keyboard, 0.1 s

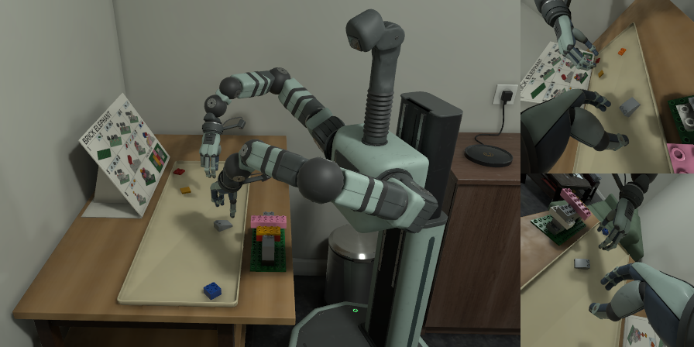R -144 673 1259, 1 100 0, -20 0 -98, 35, tips 13 16 105, 20 63 105, 5 63 105, -8 34 55. L -95 700 1086, 1 100 0, 55 -1 -83, 57, tips 13 -7 104, 20 -76 105, 5 -77 105, -8 -34 56. Base. Camera 1586, 0 48 88, 100 0 0

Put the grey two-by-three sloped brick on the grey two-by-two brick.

R> a16 w22 e1 x1 L> a6 f16 w16 x11 thumb 0 -3 0 middle 0 4 0
